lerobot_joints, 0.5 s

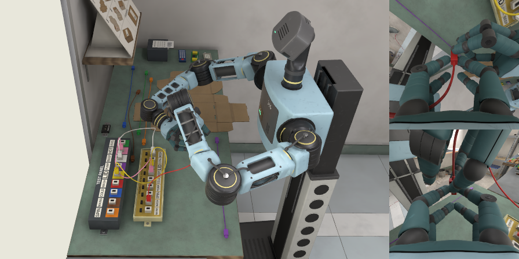R joints 64 34 -77 82 147 -85 -4, 374 -7 177, -67 72 -21, 73 68 0, 10, tips 19 -13 131, 19 13 131, -19 6 128, -19 -6 128. L joints 83 27 -72 105 109 -93 -147, 355 -7 218, -31 -29 -90, 68 -73 0, 12, tips 18 14 131, 19 -14 131, -19 -14 131, -19 14 131. Torso joints 686. Base. Camera 523 1091 1173, -11 -76 -64, -99 11 4
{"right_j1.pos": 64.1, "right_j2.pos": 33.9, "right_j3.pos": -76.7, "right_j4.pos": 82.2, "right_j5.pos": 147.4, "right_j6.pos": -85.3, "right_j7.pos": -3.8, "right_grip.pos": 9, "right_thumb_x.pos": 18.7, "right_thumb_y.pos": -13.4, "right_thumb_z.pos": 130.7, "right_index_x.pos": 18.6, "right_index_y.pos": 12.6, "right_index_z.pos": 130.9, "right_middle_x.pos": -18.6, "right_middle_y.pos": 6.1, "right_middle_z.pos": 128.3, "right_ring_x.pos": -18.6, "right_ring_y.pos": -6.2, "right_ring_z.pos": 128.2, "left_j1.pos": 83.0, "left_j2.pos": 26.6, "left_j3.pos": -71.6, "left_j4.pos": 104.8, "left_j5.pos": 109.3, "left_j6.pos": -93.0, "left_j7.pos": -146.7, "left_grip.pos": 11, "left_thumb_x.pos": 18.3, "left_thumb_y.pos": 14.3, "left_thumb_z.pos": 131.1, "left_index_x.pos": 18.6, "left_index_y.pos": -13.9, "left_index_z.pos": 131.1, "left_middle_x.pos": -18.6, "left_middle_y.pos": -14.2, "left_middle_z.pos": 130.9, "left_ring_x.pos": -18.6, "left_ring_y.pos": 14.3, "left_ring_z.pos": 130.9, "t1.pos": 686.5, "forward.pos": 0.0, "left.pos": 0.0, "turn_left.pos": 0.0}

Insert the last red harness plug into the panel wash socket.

{"right_j1.pos": 64.1, "right_j2.pos": 33.9, "right_j3.pos": -76.7, "right_j4.pos": 82.2, "right_j5.pos": 147.5, "right_j6.pos": -85.4, "right_j7.pos": -3.8, "right_grip.pos": 0, "right_thumb_x.pos": 18.7, "right_thumb_y.pos": -12.4, "right_thumb_z.pos": 130.8, "right_index_x.pos": 18.6, "right_index_y.pos": 13.6, "right_index_z.pos": 130.9, "right_middle_x.pos": -18.6, "right_middle_y.pos": 7.1, "right_middle_z.pos": 128.3, "right_ring_x.pos": -18.6, "right_ring_y.pos": -5.2, "right_ring_z.pos": 128.3, "left_j1.pos": 82.8, "left_j2.pos": 26.7, "left_j3.pos": -71.7, "left_j4.pos": 105.2, "left_j5.pos": 108.8, "left_j6.pos": -92.7, "left_j7.pos": -146.6, "left_grip.pos": 0, "left_thumb_x.pos": 18.3, "left_thumb_y.pos": -10.6, "left_thumb_z.pos": 117.9, "left_index_x.pos": 18.6, "left_index_y.pos": 21.8, "left_index_z.pos": 108.1, "left_middle_x.pos": -18.6, "left_middle_y.pos": 21.4, "left_middle_z.pos": 109.2, "left_ring_x.pos": -18.6, "left_ring_y.pos": -21.2, "left_ring_z.pos": 109.2, "t1.pos": 686.5, "forward.pos": 0.0, "left.pos": 0.0, "turn_left.pos": 0.0}
